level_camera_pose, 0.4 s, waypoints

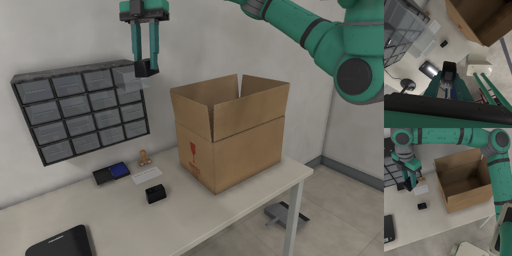R -137 95 663, -8 97 -22, 94 0 -35, 39. Camera 603, -3 41 91, 100 7 0
R466524416492597478594500465039

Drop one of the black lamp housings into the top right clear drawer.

R455515430484597484572500430029
